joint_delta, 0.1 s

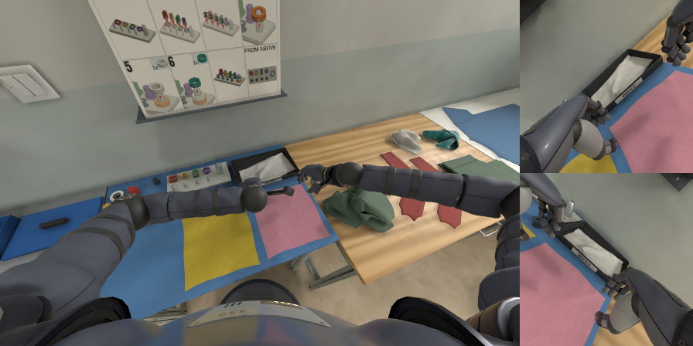R joints 72 56 -102 109 40 -35 49, 515 -184 78, 3 5 -100, 87 48 5, 36, tips 15 22 124, 21 72 125, 4 72 125, -13 73 122, -28 75 110. L joints 50 21 -85 110 13 -95 93, 467 12 73, 5 -2 -100, -99 -16 -4, 34, tips 15 -22 124, 21 -71 126, 4 -72 125, -12 -73 122, -28 -75 109. Torso joints 755. Base. Head 0 52. Camera 125 0 660, 62 0 -79, 0 -100 0

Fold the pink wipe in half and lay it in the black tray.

R491522497526483494508499t500500500i500500500m500500500r500500500l500500500 L486485491515491472514502t500501500i500499500m500499500r500501500l500500500 B500500500 E500500
